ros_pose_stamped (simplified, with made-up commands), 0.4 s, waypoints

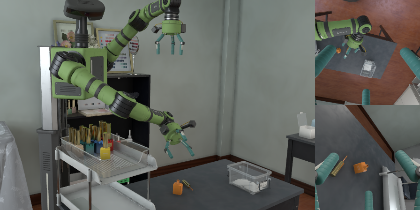R 573 -206 129, 48 -81 -34, 16 -30 94, 93. L 477 -10 501, 0 0 -100, 0 100 0, 102. Camera 714 -1406 520, -20 96 -17, 98 21 2
right_pose: {position: {x: 0.5733, y: -0.2064, z: 0.1290}, orientation: {x: 0.791, y: 0.213, z: 0.157, w: 0.551}}
right_gripper: {position: 0.0930}
left_pose: {position: {x: 0.4769, y: -0.0096, z: 0.5014}, orientation: {x: 0.001, y: -1.000, z: 0.000, w: 0.000}}
left_gripper: {position: 0.1020}

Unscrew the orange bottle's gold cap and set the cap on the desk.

right_pose: {position: {x: 0.5695, y: -0.2017, z: 0.1648}, orientation: {x: 0.789, y: 0.211, z: 0.154, w: 0.556}}
right_gripper: {position: 0.1020}
left_pose: {position: {x: 0.4771, y: -0.0094, z: 0.5014}, orientation: {x: 0.001, y: -1.000, z: 0.000, w: 0.000}}
